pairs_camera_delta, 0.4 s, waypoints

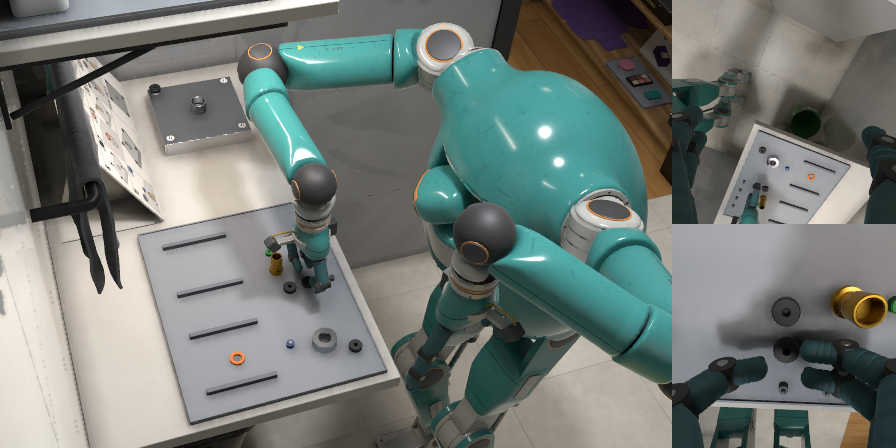R -49 94 1698, -6 67 74, -44 -68 58, 24, tips 0 -21 129, 12 20 131, -12 20 131. L 158 169 1259, -5 67 74, -76 45 -47, 126, tips 0 75 145, 12 -74 147, -12 -74 147. Base. Camera 1350, 6 -68 -74

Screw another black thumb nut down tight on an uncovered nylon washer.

R: position x=-1 y=+18 z=+20 rotation rx=-0.1 ry=+0.1 rz=+0.1 grip=+1 thumb thumb_x=+0 thumb_y=+0 thumb_z=+0 index index_x=+0 index_y=+0 index_z=+0 middle middle_x=+0 middle_y=+1 middle_z=+0 | L: position x=+0 y=+0 z=+0 | base forward=+0 left=+0 turn_left=+0.0
